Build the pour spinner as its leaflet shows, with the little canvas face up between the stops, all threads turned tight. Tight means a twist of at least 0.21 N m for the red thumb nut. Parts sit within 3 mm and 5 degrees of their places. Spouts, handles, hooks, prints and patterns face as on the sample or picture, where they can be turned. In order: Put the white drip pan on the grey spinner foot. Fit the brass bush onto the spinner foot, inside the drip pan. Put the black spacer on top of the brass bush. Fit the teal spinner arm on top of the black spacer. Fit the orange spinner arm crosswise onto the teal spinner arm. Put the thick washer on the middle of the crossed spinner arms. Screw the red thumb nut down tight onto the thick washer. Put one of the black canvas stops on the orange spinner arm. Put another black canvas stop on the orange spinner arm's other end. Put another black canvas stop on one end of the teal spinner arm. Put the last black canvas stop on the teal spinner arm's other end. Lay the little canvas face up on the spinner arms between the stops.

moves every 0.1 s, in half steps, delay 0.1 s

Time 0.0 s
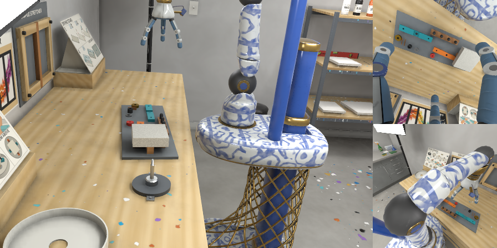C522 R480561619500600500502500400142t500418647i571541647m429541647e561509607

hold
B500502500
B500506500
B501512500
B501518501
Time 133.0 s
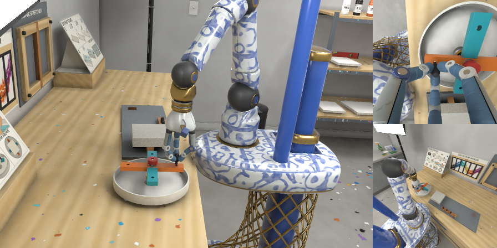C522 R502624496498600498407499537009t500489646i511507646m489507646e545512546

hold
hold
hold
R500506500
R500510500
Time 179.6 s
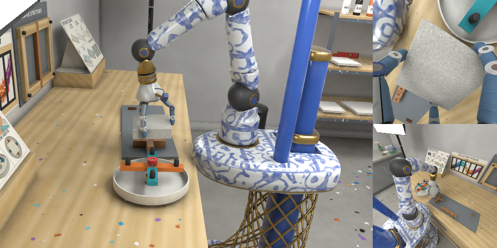C522 R481616537517598503403518486128t500441648i569536647m430537646e538512550

R511492396500504500500
R512496397500504500500e493510459
R511502396497504500500e491514454
R509506403
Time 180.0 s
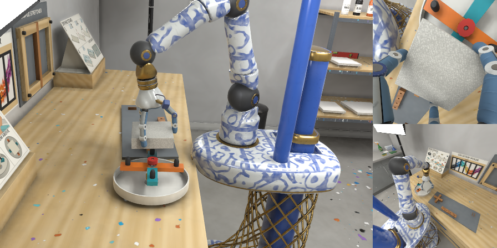C522 R484614514518598503402518490128t500441648i569536647m430537646e537514543

R508510424497502500500m516496504
R506514447
R503510472
hold
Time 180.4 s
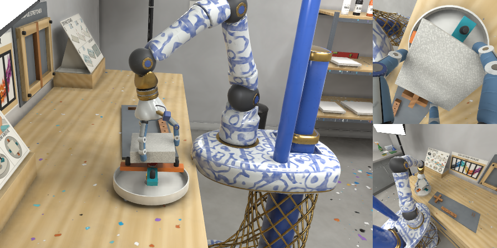C522 R485616496518598502402518491127t500442648i569536647m430537646e535517535

hold
hold
hold
hold
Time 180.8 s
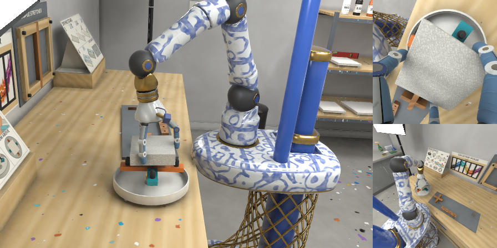C522 R486617495518598501402518491127t500442648i569536647m430537646e534518534

R500500500500500503500i484496504
R503504500499502506500
R503506500
R501508502
R498514501
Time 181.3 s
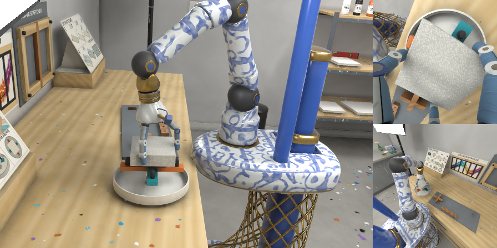C522 R486618495516599501402516492127t500442648i569537647m430537646e535517535

R500518500
R500520500
R500520500
R501518502
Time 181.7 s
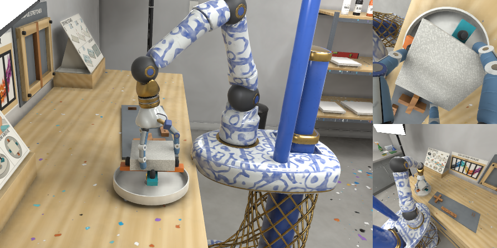C522 R486622495516599501402516492127t500442648i569537647m430537646e534518533

R501514502m516497504
hold
R500500500m516497505
Ri484497504
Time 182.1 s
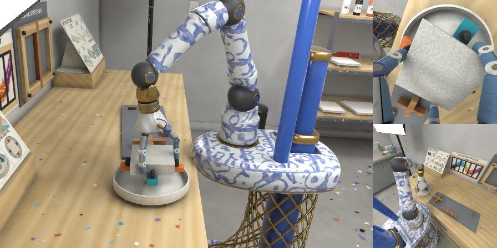C522 R486625495516599501402516492127t500442648i569537647m430538646e533519532

hold
Rm517495505
R500500500t500504500i489497503m513496504
Rt500501500i496499501m504499501
Rt500499500i500500501m499500500
Rt500498500i501500500m499501500
Ri501501501m499501501
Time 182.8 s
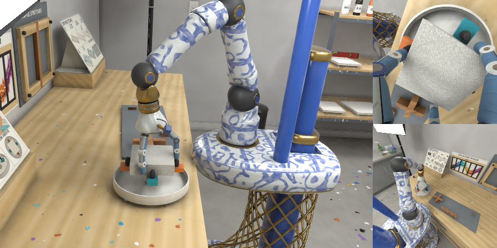C522 R486625495516599501402516492132t500441648i571538646m428539645e533519532

Rt500498501i501501501m499501501
Rt500491501i503503499m497503499
Rt500480498i507507495m494506495
Rt500480496i508508493m493507494
Rt500483495i506506495m495505496
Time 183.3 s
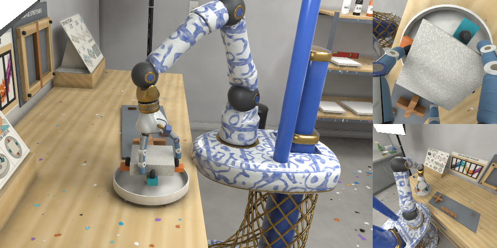C522 R486625495516599501402516492142t500431649i575541645m423542644e533519532

Rt500490497i501501499m500501500
Rt500494498i497499502m504498502
Ri496498503m505497503
hold
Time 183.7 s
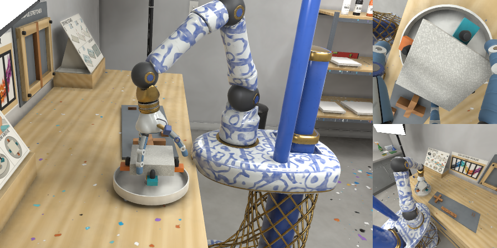C522 R486625495516599501402516492142t500413644i579546641m420546641e533519532

R500494500
R500474500
R500448500
R500420500
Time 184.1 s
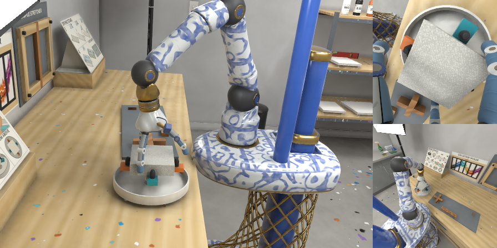C522 R486622495516599501402516492142t500412644i577544643m424544643e534518533

R500402500
R500416500
R500438500
R498468501
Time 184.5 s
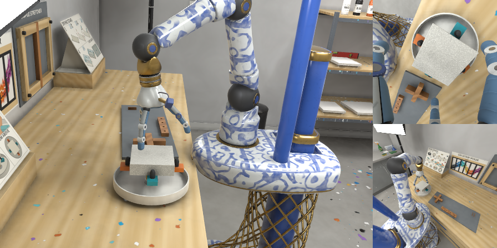C522 R486604495515599501402515492142t500412644i577544643m424544643e539515539

R498490501
hold
R500500500
hold
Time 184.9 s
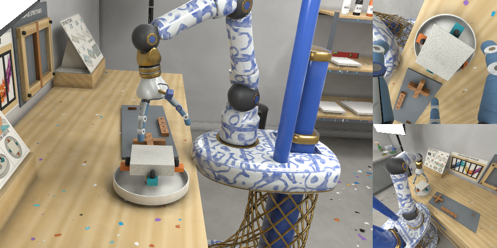C522 R486600495516599501402516492142t500412644i577544643m424544643e539514540

hold
hold
hold
hold
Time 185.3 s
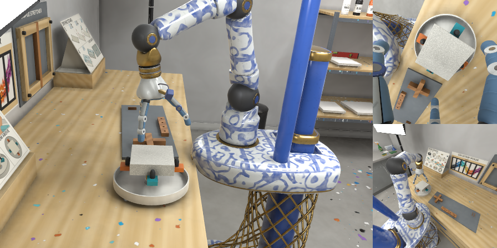C522 R486600495516599501402516492142t500412644i577544643m424544643e539514540

hold
hold
hold
hold
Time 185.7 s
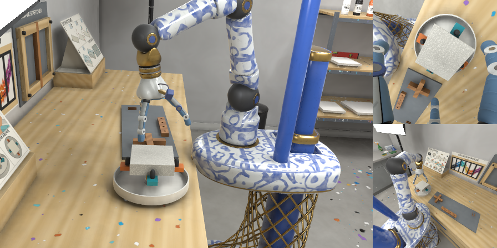C522 R486600495516599501402516492142t500412644i577544643m424544643e539514540

done
